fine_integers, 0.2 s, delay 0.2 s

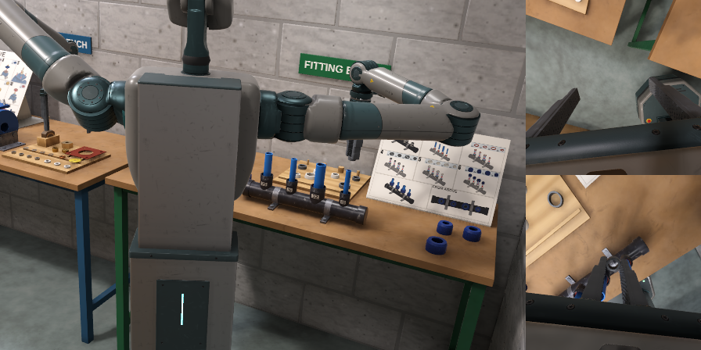R 363 -487 210, 1 -1 -100, -95 -30 -1, 24. L 569 447 179, 0 0 -100, 0 -100 0, 128. Base. Camera -1213 -61 717, 93 -9 -35, -6 -99 8
36257,-48747,21001,-25315,18579,-214,2438,56874,44730,17911,31409,0,-33,12800,0,0,0

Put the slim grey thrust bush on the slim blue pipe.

31354,-46921,19999,-26898,16208,-64,0,56889,44719,17906,31414,-1,-24,12800,-2,-3,4
